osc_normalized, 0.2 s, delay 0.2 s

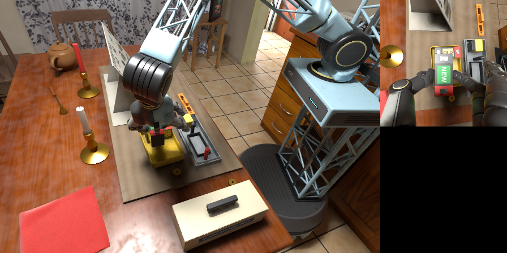R 725 210 149, 1 -43 -90, -97 -20 9, 36, tips 0 -31 175, 30 99 175, 0 28 177, -30 99 174. Camera 681 741 648, -10 -72 -68, -100 7 7

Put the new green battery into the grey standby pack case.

[-0.328, -0.052, -0.017, -0.006, -0.004, 0.013, 0.73, 0.000, 0.000, 0.000, 0.000, 0.000, 0.000, 0.000, 0.000, 0.000, 0.000, 0.000, 0.000]
